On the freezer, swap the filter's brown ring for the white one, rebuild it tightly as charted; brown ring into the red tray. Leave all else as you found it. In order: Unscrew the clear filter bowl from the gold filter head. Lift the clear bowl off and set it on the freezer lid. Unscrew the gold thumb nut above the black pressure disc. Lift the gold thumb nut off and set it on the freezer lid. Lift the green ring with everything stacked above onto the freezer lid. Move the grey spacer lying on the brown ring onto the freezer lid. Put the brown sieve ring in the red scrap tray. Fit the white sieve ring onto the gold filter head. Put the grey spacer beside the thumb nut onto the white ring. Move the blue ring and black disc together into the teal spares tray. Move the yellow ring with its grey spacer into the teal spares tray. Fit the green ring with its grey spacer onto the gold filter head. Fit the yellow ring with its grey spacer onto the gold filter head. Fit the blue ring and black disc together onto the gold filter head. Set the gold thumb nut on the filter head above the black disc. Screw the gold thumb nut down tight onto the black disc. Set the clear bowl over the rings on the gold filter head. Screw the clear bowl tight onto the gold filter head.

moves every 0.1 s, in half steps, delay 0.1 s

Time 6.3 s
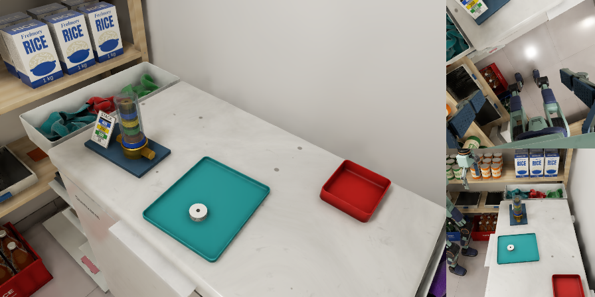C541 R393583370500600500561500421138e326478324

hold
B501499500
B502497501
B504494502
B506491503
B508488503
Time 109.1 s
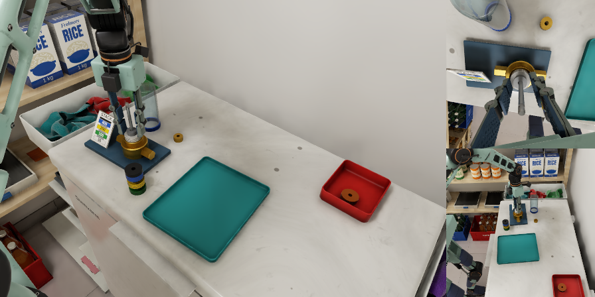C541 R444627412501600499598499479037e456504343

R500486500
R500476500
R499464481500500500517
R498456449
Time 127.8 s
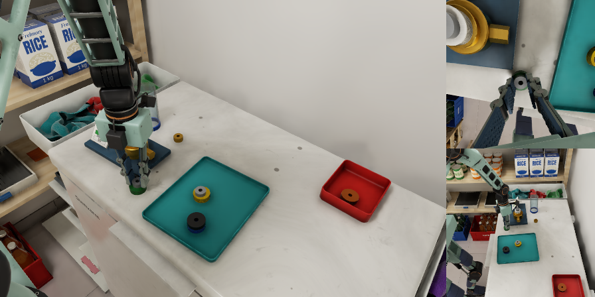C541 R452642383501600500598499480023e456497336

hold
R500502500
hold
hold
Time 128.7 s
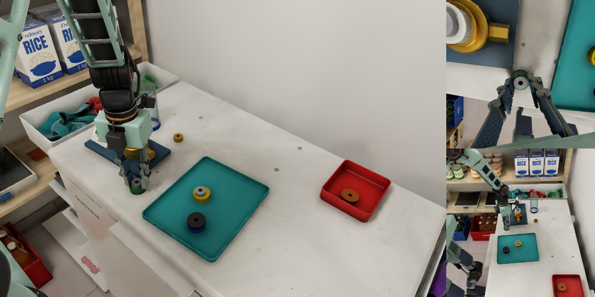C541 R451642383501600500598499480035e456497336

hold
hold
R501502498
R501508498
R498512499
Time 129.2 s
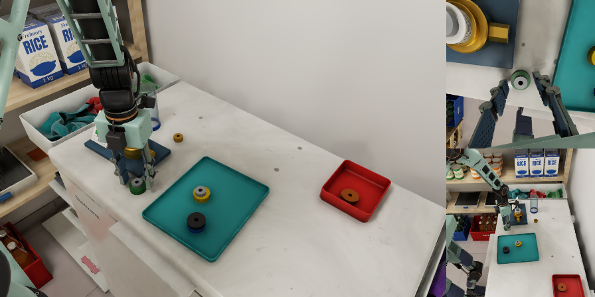C541 R451642383501600500598499480051e456498336

R498514501
R500514500
hold
R500504500
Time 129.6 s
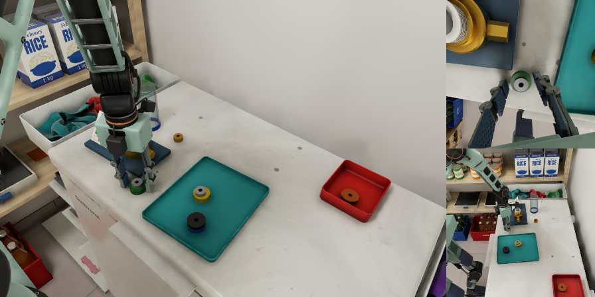C541 R451645383501600500598499480051e456499338

R500500500500500500475
R500500500
hold
hold
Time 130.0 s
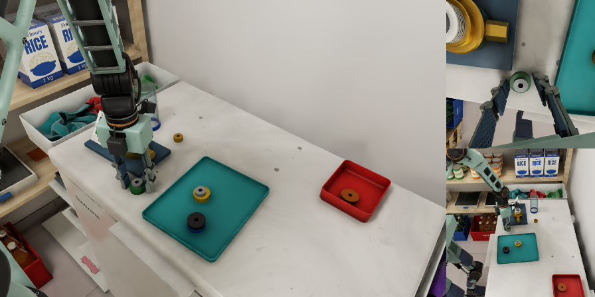C541 R451645383501600500598499479045e456499338

hold
hold
hold
hold
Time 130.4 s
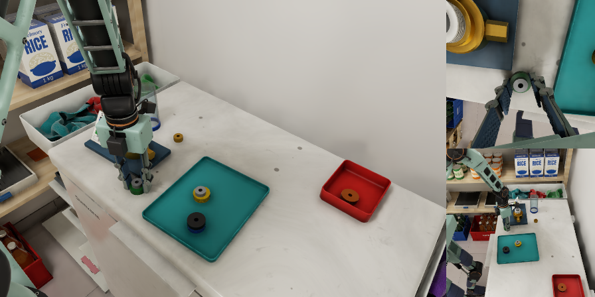C541 R451645383501600499598499479036e456499338

R500486500
R500468500
R499440502
R498418506
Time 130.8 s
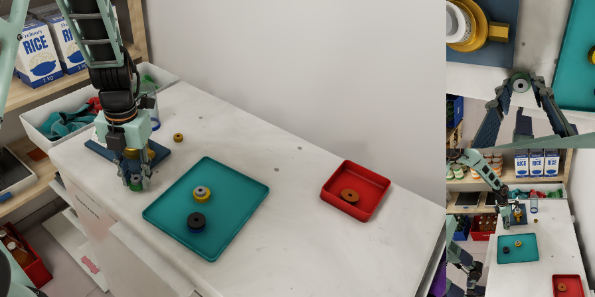C541 R451641383501600500598499480036e456497336

R497404512
R495400519
R493400531
R491406541
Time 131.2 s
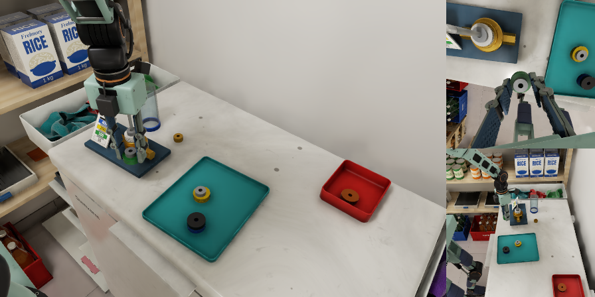C541 R450620386501600500598499480036e454489324

R488414551
R484418564
R481432576
R479450581
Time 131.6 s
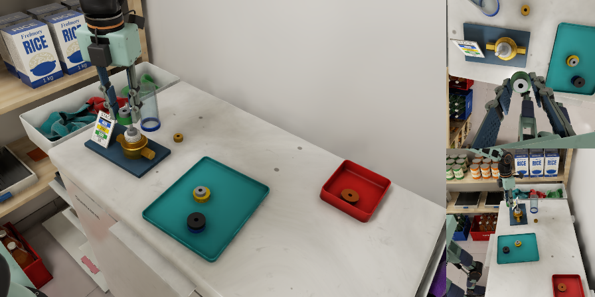C541 R448601398501600499598499480036e452487321

R483484574
R488512557
R493528531
R497526510
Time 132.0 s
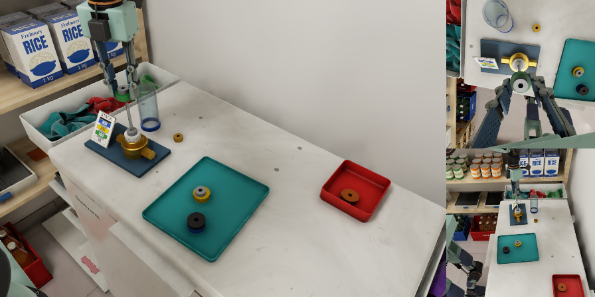C541 R444599412501600499598499480036e452493331

R500516500
hold
R500500500
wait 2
R500504500
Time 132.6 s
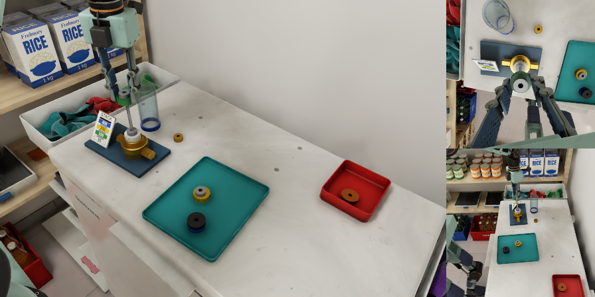C541 R444602412501600500598499480036e452494333

R500508500
R500512500
R500512500
R500510500
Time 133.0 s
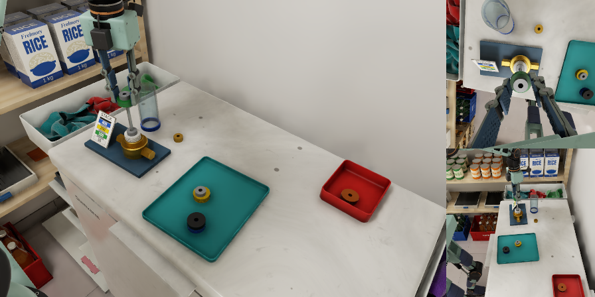C541 R444603412501600499598499480036e452495334

R500510500
R500510500
R500512500
R500512500
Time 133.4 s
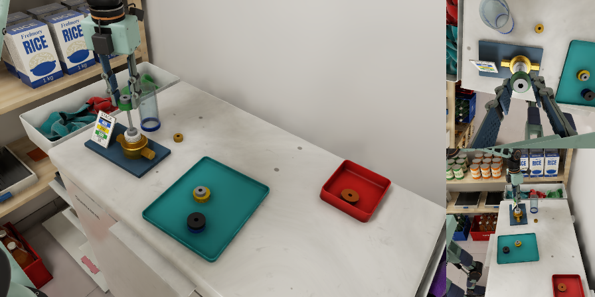C541 R444606412501600499598499480036e452496334

R500510500
R500510500
R500510500
R500510500
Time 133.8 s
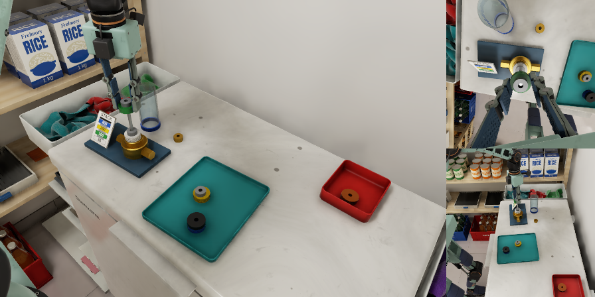C541 R444608412501600499598499480036e452496335

R500510500
R500510500
R500510500
hold
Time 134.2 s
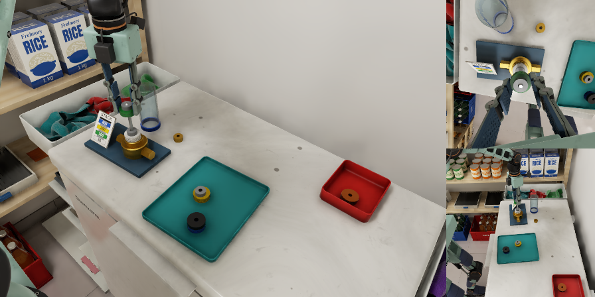C541 R444610412501600500598499480036e452497336

hold
hold
R500514500
R500532500
